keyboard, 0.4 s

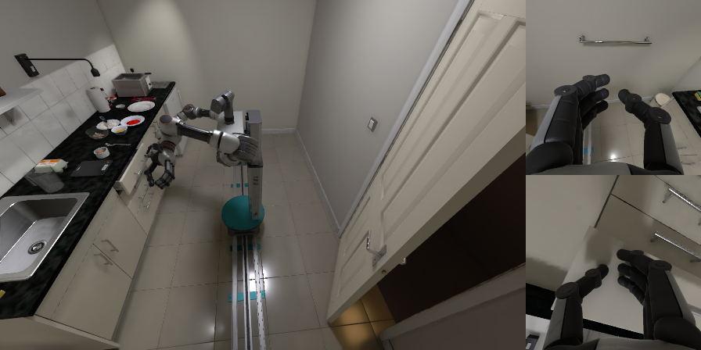R -1001 1115 1440, -80 59 -6, 37 40 -84, 13, tips 0 -16 145, 23 14 147, 0 14 147, -23 13 146. L -402 567 552, -5 37 -93, -100 0 6, 13, tips 0 17 145, 23 -14 146, 0 -14 146, -23 -14 146. Base. Camera 1910, 2 68 73, 100 -3 0

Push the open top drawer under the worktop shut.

R> a60 s6 k1 j6
